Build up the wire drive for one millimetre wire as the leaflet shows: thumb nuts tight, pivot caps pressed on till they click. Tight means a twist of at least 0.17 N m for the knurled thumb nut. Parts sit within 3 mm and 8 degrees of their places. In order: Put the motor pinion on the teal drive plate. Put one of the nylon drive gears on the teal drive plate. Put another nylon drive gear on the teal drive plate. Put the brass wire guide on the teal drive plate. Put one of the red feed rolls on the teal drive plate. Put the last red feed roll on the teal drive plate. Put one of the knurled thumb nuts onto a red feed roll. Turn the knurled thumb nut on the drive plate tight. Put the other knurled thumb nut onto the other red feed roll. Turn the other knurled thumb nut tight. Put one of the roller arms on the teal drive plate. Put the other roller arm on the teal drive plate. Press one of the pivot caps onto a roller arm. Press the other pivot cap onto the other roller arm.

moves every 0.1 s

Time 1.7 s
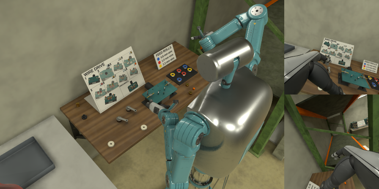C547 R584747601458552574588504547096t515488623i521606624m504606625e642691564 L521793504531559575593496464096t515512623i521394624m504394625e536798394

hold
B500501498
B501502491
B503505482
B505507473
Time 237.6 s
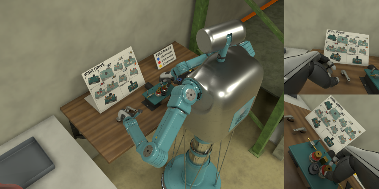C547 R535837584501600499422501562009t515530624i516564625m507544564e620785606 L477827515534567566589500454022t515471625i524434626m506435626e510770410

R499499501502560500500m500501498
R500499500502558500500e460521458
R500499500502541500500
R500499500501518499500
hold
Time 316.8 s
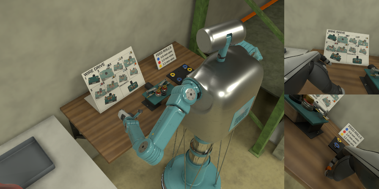C547 R590862603500600500434500575005t515533625i515561626m507543574e672782596 L478827515534567566589500454054t515500625i515406625m506457574e505764411

Rt500509497i501491497m500500497
hold
Rt501510497i501491497m500500497
Rm500500497
Rm500500497
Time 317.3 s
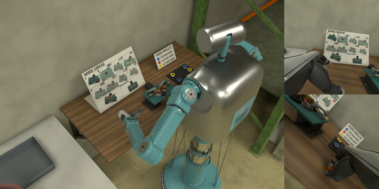C547 R590862603500600500434500575003t515534624i516560625m507544569e672782596 L478827515534567566589500454054t515500625i515406625m506457574e505764411

Rm500500497
hold
R500498500m500500497
R500488500
R498477500m500500497
R490467497
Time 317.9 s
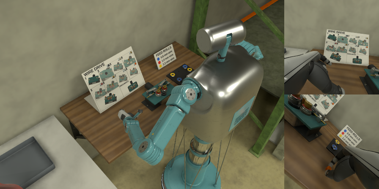C547 R589856603500600500434500575003t515534624i516560625m507544565e673780598 L478827515534567566589500454054t515500625i515406625m506457574e505764411

R481461494m500501498
R472461491e482506509
R465465489e472514508
R460470487
R457473486
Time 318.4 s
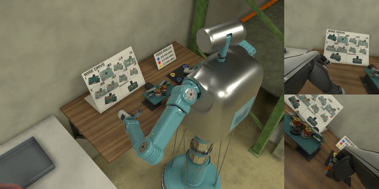C547 R575839598500600500434500575004t515534624i516560625m507545564e662785601 L478827515534567566589500454054t515500625i515406625m506457574e505764411

R455479486
R453484485
R452490484e446517494
R451495484
R450498484
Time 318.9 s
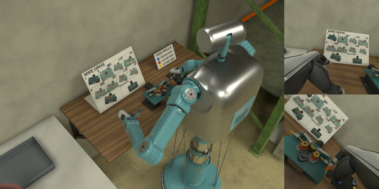C547 R550831590500600500434500575004t515534624i516560625m507545564e635795597 L478827515534567566589500454054t515500625i515406625m506457574e505764411

R450499484
R451499484
R451500484500499501500e452498486
R451500484
R451499484
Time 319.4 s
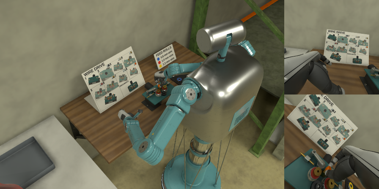C547 R522831580500600500433501574004t515534624i516560625m507545564e608796589 L478827515534567566589500454054t515500625i515406625m506457574e505764411

R454498485
R458498486
R469503490e472487491
R480507494e482488500
R491507498e492493503
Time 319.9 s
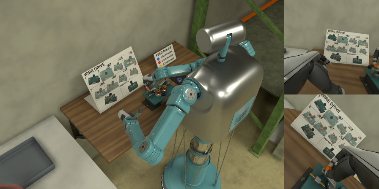C547 R506832574500600500433500574004t515534624i516560625m507545564e591791582 L477827515534567566589500454054t515500625i515406625m506457574e505764411

hold
L500500500
hold
hold
R500500501t502510497m500500499
R500501502e499497503
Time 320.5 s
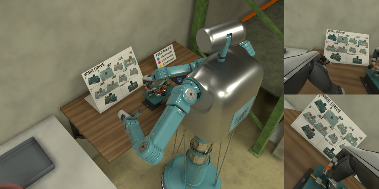C547 R505833574500600500433500574004t515534624i516560625m507545563e591790582 L478827515534567566589500454054t515500625i515406625m506457574e505764411

R500502502e498495505
R500504501e498495505
R500505500e499498503
R500506500
R500505500
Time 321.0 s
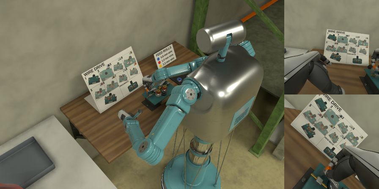C547 R505835574500600500433500574004t516534624i516560625m507545563e590789584 L478827515534567566589500454054t515500625i515406625m506457574e505764411

R500505500e499498502
R500504500e498496503
hold
hold
hold
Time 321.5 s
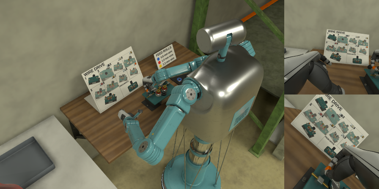C547 R505836574500600500433500574004t516534624i516560625m507545563e590788584 L478827515534567566589500454054t515500625i515406625m506457574e505764411

R500502501t503517494i503484494m499500501
Rt504528488i505474488
R500502500t504531486i506471486
R500502500
R500502500m500500499
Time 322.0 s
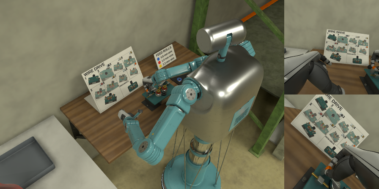C547 R505837574500600500433500574002t516535624i516559624m506545564e590788584 L478827515534567566589500454054t515500625i515406625m506457574e505764411

R500502500
R500503500
R500504500
R500505500
R500507500
R500507500500500499500
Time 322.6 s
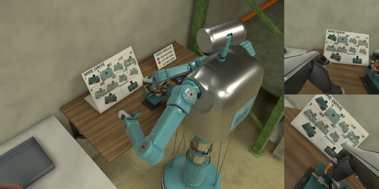C547 R505837574499600500433500574002t516535624i516559624m506545563e590788584 L478827515534567566589500454054t515500625i515406625m506457574e505764411

R500505501
R500503501
R500501501
R500499501
R500498500
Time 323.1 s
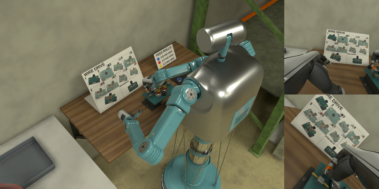C547 R505837574500600500433500574002t516535624i516559624m506545563e590788584 L478827515534567566589500454054t515500625i515406625m506457574e505764411

hold
R499498500
hold
hold
Rt501517494i502485494
Rt501500500i500499500
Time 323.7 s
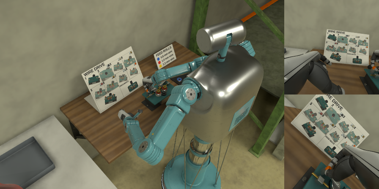C547 R505837574500600500433500574003t516534624i516559625m506545563e590788584 L478827515534567566589500454054t515500625i515406625m506457574e505764411

Rt500499500i500501500
Rt501499500i500502500
Rt500499500i500502500
Rt501499500i500503500
Rt501497499i500503500
Ri500501500
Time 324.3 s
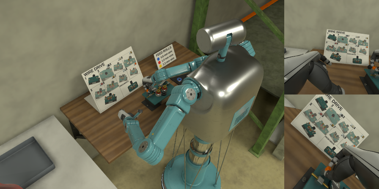C547 R505836574500600500433500574008t516531624i516562625m506545563e590788584 L478827515534567566589500454054t515500625i515406625m506457574e505764411

Rt500497500m500500501
Rt499498500i500501500m500499505
Ri500502500m500499504
Ri499502500m500499508
hold
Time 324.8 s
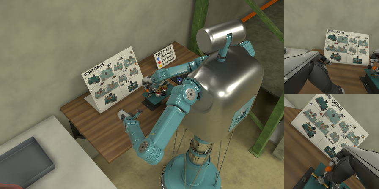C547 R505837574500600500433500574012t516528624i516565625m506543567e590788584 L478827515534567566589500454054t515500625i515406625m506457574e505764411

Ri499501500m500500503
Rt499500501m500500502
R501499501t499497501i500503501m500500502
R506492503
R513485507i500502500m500500502
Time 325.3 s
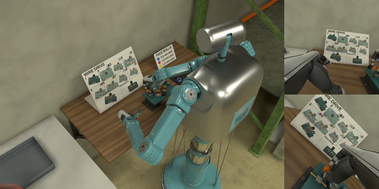C547 R507834575500600500433500574016t515525625i515569626m506543573e591788585 L477827515534567566589500454054t515500625i515406625m506457574e505764411

R527486514m500501502
R539492521
R547497524e543504529
R549499525e546501528
R549501525e549499524
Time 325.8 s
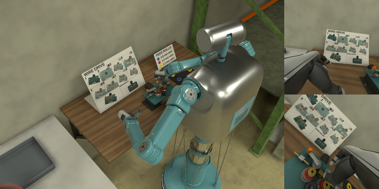C547 R525831585500600500433500574017t515525625i515569625m506544574e609790598 L478827515534567566589500454054t515500625i515406625m506457574e505764411

R548500525e550496520
R548500525e551493518
R549501525e552490516
R549503525e553486514
R548504525e553482511
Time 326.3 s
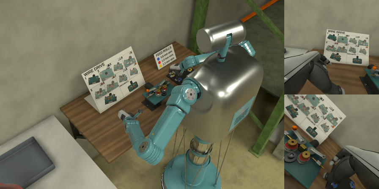C547 R550831599500600500433500574017t515525625i515569625m506544574e636785608 L478827515534567566589500454054t515500625i515406625m506457574e505764411

R548505525e553479507
R548506525e552476504
R548509525e549473501
R547510525e546470499
R547511525e542468497
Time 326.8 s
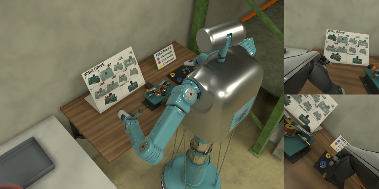C547 R578836614500600500433500574017t515525625i515569625m506544574e662772610 L478827515534567566589500454054t515500625i515406625m506457574e505764411

R547511524
R548511524
R547511525
R547512525
R547512524
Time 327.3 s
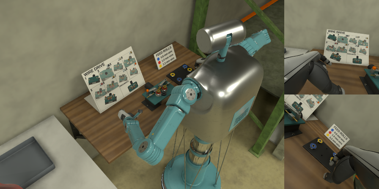C547 R602842627500600500433500574017t515525625i515569625m506544574e679755607 L478827515534567566589500454054t515500625i515406625m506457574e505764411

R544514522
R539517520
R528519514
R518518509
R507512504
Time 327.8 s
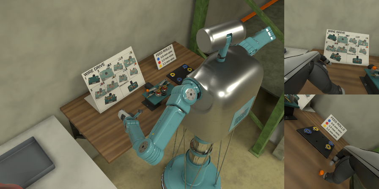C547 R617850635500600500433500574017t515525625i515569625m506544574e683750605 L478827515534567566589500454054t515500625i515406625m506457574e505764411

R502505501
hold
hold
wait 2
R499499500
hold
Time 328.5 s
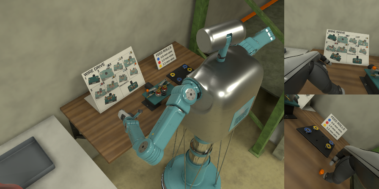C547 R617851635500600500433500574017t515525625i515569625m506544574e683751605 L478827515534567566589500454054t515500625i515406625m506457574e505764411

hold
hold
R499508501
R498516501
R499521500
R499521500
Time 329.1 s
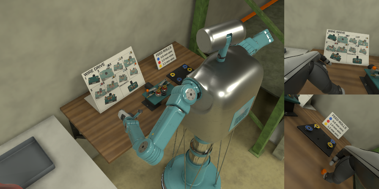C547 R617856636500600500433500574017t515525625i515569625m506544574e682755605 L477827515534567566589500454054t515500625i515406625m506457574e505764411

R500518500
R500513500
R500507500
R500503500
hold
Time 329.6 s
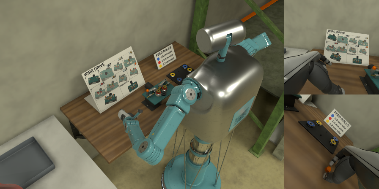C547 R617862636500600500433500574017t515525625i515569625m506544574e680760604 L478827515534567566589500454054t515500625i515406625m506457574e505764411

hold
Rt500504500i500498500
Rt500507500i500496500
Ri500496500
Rt500506499i500495500
Rt500506499i500495500
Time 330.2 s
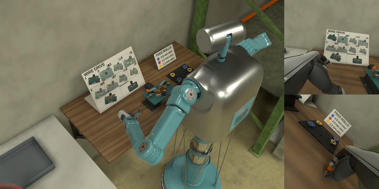C547 R617862635500600500433500574007t515532624i515564625m506544574e680760604 L478827515534567566589500454054t515500625i515406625m506457574e505764411

Rt500505500i500495500
Ri500495500
Rt500500499i500498499
Rt501504498i501494498m500500498
Rt501509497i501491497m500500497
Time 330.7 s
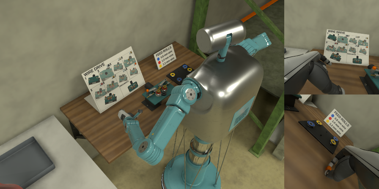C547 R617862636500600500433500574004t515534624i515561625m506544573e680760604 L478827515534567566589500454054t515500625i515406625m506457574e505764411

Rt501510497
Rt501510497i501491497m500500497
Rm500500497
Rm500500497
Rm500500497
hold
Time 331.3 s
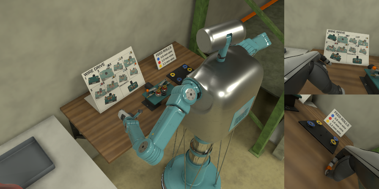C547 R617862636500600500433500574003t515535624i516561625m507544569e680760604 L478827515534567566589500454054t515500625i515406625m506457574e505764411

R500493500m500500497
R500482500
R493472498m500500497
R479468492
R466471487m500500497
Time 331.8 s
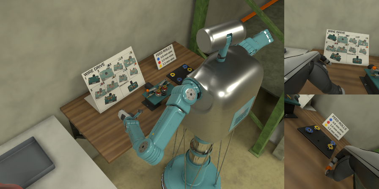C547 R613852634500600500433500574003t515535624i516561625m507544565e682754605 L478827515534567566589500454054t515500625i515406625m506457574e505764411

R458477484
R454481482e483516508
R452484481e478521509
R451485481e474525508
R451485481e471527507
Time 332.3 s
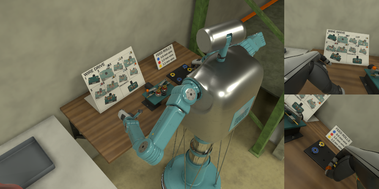C547 R590842624500600500433500574003t515535624i516561625m507544563e673763609 L478827515534567566589500454054t515500625i515406625m506457574e505764411

R452484481e467527507
R452485481e463526506
R451485481501500501500e458525505
R451485482e455523503
R451488481e452521501
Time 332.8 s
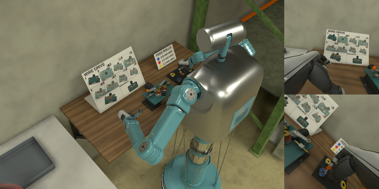C547 R567835615500600500433499574003t515535624i516561625m507544563e653776611 L478827515534567566589500454054t515500625i515406625m506457574e505764411

R451490481e449518499
R452492481
R454494482
R462499485
R474506490
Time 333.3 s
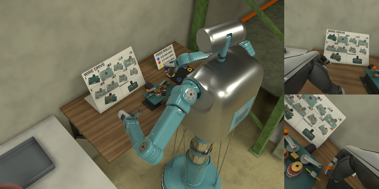C547 R541831604500600500433500574003t515535624i516561625m507544563e628784608 L477827515534567566589500454054t515500625i515406625m506457574e505764411

R485507495
R494504498
hold
hold
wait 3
R501500500
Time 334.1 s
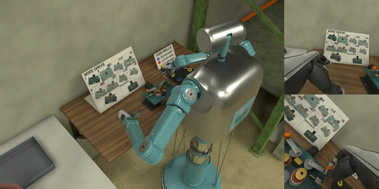C547 R537833603499600501433499574003t515535624i516561625m507544563e624786607 L478827515534567566589500454054t515500625i515406625m506457574e505764411

hold
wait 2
R500501500499501499500
R500501499
R499502499
R499504499
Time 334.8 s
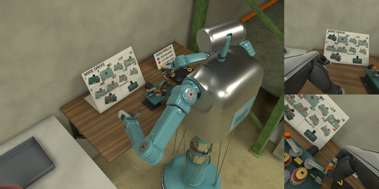C547 R537833602500600500434500575003t515535624i516561625m507544563e624786607 L478827515534567566589500454054t515500625i515406625m506457574e505764411

R500506500
R500506500
R500506500
R500506500
R500505500
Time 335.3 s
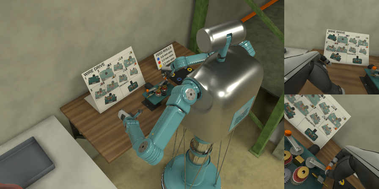C547 R537836602500600500434500575003t515535624i516561625m507544563e624787606 L478827515534567566589500454054t515500625i515406625m506457574e505764411

hold
hold
R500502500t502513496i502488496m500501501
Rt503522491i504479492
R500502500t504531485i506471486
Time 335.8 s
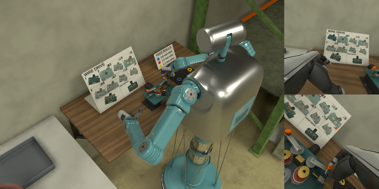C547 R537837602500600500434500575002t515536623i517560625m507545563e624787605 L478827515534567566589500454054t515500625i515406625m506457574e505764411

R500502500i505470486
R500502500t504529486m500500499
R501502500
R501503500i505470485
R500504500
